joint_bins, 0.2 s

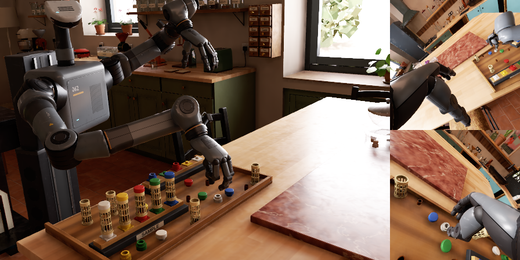R joints 53 45 -44 88 33 -86 67, 707 -224 71, 0 0 -100, 91 -42 0, 29, tips 16 24 124, 26 70 125, 6 70 124, -13 40 66. L joints 90 85 -51 105 -84 83 -150, 504 161 334, 0 0 -100, -97 26 0, 96, tips 17 13 122, 29 -106 123, 6 -107 125, -18 -107 121. Torso joints 655. Camera 1047 -1196 549, -37 88 -30, 93 37 -4

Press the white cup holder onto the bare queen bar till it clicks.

129 127 128 127 128 128 128 79 128 128 128 128 128 128 128 128 128 128 128 128 128 128 128 128 128 128 128 255 128 128 128 128 128 128 128 128 128 128 128 128 128
